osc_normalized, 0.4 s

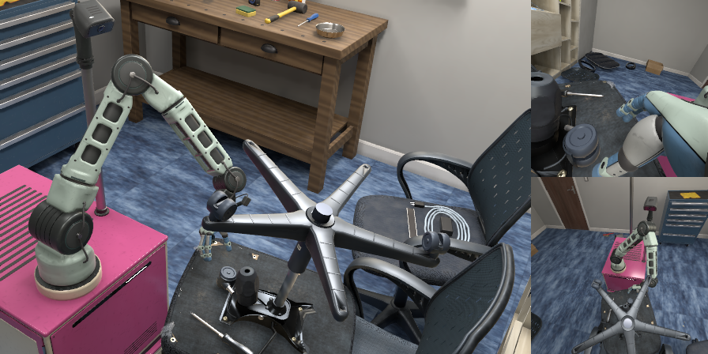R 636 166 749, 43 -20 -88, -24 -96 10, 68, tips 13 1 106, 20 81 106, 6 81 106, -8 34 55, -18 33 49. Camera 1363 -903 1864, -41 73 -55, 85 52 7

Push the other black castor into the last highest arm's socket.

[0.164, -0.063, -0.187, -0.010, -0.007, -0.023, -0.86, 0.001, -0.051, -0.012, 0.001, 0.009, -0.006, 0.000, 0.011, -0.006, 0.000, 0.001, 0.003, 0.000, 0.000, 0.000]
